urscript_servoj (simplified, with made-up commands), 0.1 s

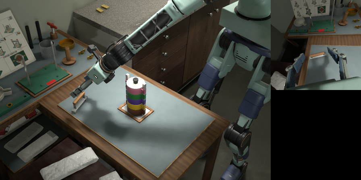R joints -9 73 -32 72 -20 21 -96, 706 -264 127, 30 -59 -75, -89 -46 0, 96. Torso joints 398. Base. Camera 1164 635 955, -48 -59 -65, -78 63 0
servoj([-0.1604, 1.2783, -0.5670, 1.2486, -0.3447, 0.3632, -1.6725])
rq_move(78)
set_torso([0.398])
set_base([0.000, 0.000, 0.0000])

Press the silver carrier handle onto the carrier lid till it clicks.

servoj([-0.1550, 1.3198, -0.5754, 1.2158, -0.3432, 0.3541, -1.6530])
